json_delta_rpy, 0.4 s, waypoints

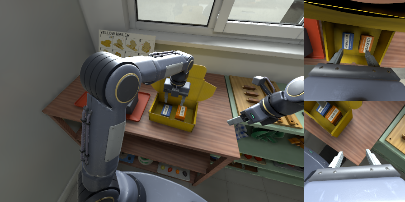R 426 -209 179, 25 24 -94, 70 -72 0, 72. L 492 55 117, 0 0 -100, 3 -100 0, 69. Base. Head 18 48. Camera 47 24 598, 63 21 -74, 32 -95 0

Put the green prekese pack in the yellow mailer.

{"right": {"position": {"x": 0.2, "y": 0.4, "z": 0.1}, "rotation": {"roll": -0.1, "pitch": 0.0, "yaw": 0.0}}, "left": {"position": {"x": -25.7, "y": 164.2, "z": 1.7}, "rotation": {"roll": 0.2, "pitch": 0.2, "yaw": 8.2}}, "head": {"pan": -0.2, "tilt": 0.0}}
